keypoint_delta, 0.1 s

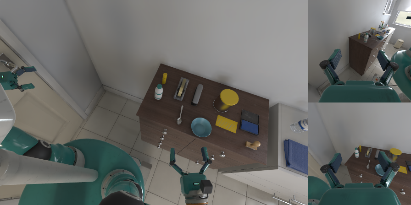R 141 528 96, -5 8 100, 100 2 4, 96. L -531 616 432, 96 7 28, 29 -8 -95, 96. Camera 891, 5 89 45, 100 -5 0

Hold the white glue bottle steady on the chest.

R513514525499507496490505501 L500500500
